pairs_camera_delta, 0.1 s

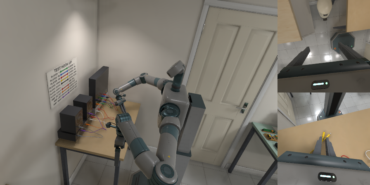R -152 231 1844, 35 93 13, -57 32 -76, 16. L -113 372 1003, -13 88 46, 16 -44 88, 128. Base. Camera 1918, 13 -88 -46

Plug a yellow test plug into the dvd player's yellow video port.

R: position x=+28 y=+18 z=-10 rotation rx=-0.3 ry=+2.2 rz=+1.1 | L: position x=+0 y=+0 z=+0 | base forward=+0 left=+0 turn_left=+0.0
